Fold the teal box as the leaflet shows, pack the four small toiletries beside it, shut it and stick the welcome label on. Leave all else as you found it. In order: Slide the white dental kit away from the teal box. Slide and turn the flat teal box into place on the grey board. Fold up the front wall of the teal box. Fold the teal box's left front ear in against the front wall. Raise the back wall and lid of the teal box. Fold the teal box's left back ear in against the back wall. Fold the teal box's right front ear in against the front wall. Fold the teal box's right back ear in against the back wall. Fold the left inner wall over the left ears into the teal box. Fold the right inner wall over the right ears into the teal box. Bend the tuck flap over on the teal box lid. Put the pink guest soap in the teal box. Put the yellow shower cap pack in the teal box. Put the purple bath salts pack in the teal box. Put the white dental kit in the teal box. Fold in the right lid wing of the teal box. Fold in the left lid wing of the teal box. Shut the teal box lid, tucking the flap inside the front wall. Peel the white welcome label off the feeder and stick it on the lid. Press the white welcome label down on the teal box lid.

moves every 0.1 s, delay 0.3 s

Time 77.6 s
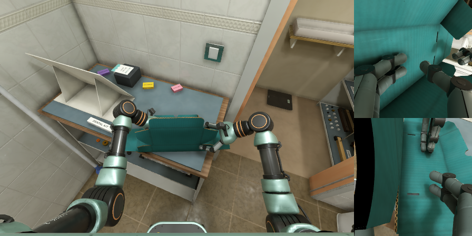C553 R530647331421561508497483598049t500468646i512533647m488533647e578629250 L496654344574567498567426497020t500519646i512482647m488483647e451624267 E500552

R495492527496500497500
R482489524496500498500 Lm500481502
R476491515496500499500t500501500
R482495507497500499500t500501500
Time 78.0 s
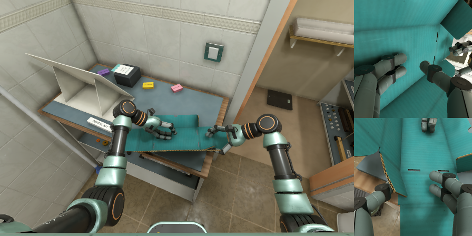C553 R539651334424565508497485599050t500466645i512533647m488533647e584627252 L496654344574567498567426497020t500519646i512482647m488482648e450624268 E500552

hold
hold
hold
R486502499498500500500t500500501
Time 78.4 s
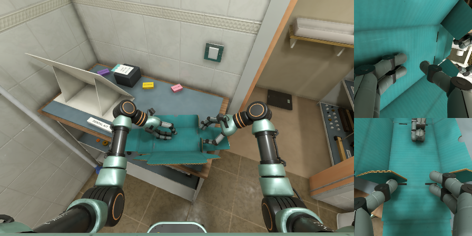C553 R532647340425567504497491600049t500467645i512533647m488533647e575626261 L496654344574567498567426497020t500519646i512483647m488483647e451625267 E500552

R473503495497500500500 Li500482502
R469506490497500500500t500499501 Lm500480502
R474509487497501500500t500499500
R479512487497500500500
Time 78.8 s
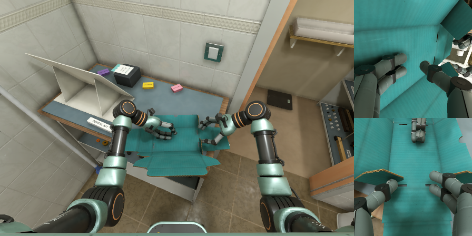C553 R530648340426567503497492600049t500467645i512533647m488533647e573627261 L496654344574567498567426497020t500519646i512482647m488483647e450625267 E500552

R485512489
R492508494499500500500t500498500
R497501499499501500500 Li500481503
R500489505497503500500 Lm500479503
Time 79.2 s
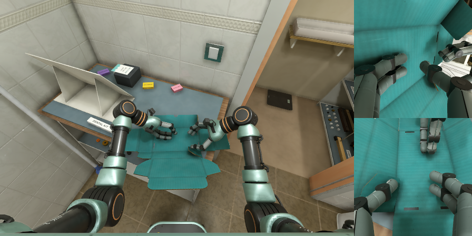C553 R519651334426567501497496600049t500467646i512533647m488533647e563629257 L496654344574567498567426497019t500519646i512483647m488483647e451625267 E500552

R501477509494505500500t500498500
R502471511493506500500 Lm500478503
R502473511493506500500t500499500 Li500480503
R501483507t500501500
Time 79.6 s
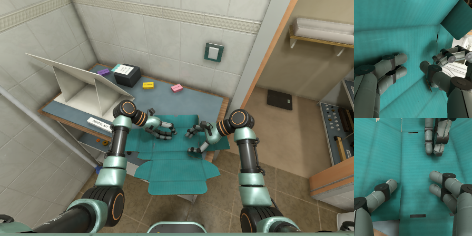C553 R517651333425567500499498600050t500466646i512533647m488533647e561629256 L496654344574567498567426497019t500519646i512483647m488483647e451625267 E500552

Rt500501500
Lm500478502
R499501502
hold
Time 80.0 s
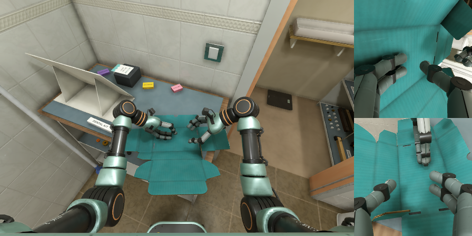C553 R518640336426567500506507600051t500465645i512533647m488533647e561627262 L496654344574567498567426497019t500519646i512483647m488483647e451625267 E500552

Li500481502
hold
R503498500497502499500t500493500i500508500m500507500 Lm500477503
R511494497493507497500t500490500i500510500m500510500
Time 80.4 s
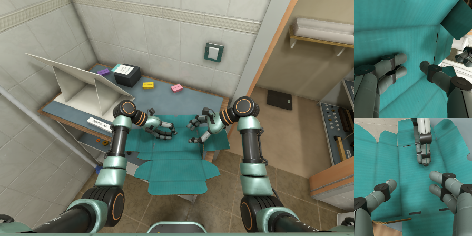C553 R518640336426567500506507600050t500466646i512533647m488533647e561627262 L496654344574567498567426497020t500519646i512482647m488483646e451625267 E500552

R517491497490511496500m500509500
R520490500488512495500
R519490504488512495500
R519490506488512495500
